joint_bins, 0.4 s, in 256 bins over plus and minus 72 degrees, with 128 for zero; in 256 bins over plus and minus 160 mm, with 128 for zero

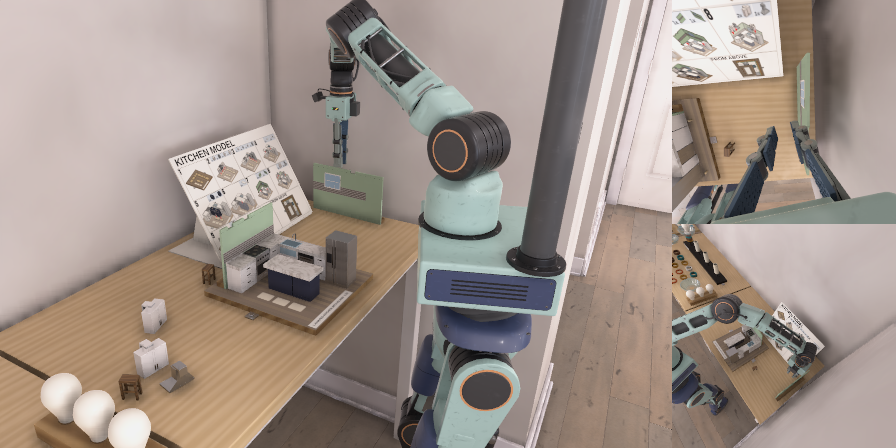R joints 40 58 -43 66 38 69 109, 330 -552 199, 0 0 -100, -19 -98 0, 26. Torso joints 454. Base. Camera 125 918 662, 13 -90 -41, -99 -15 1

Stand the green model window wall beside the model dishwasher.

138 138 127 111 132 135 146 48 128 128 128 128
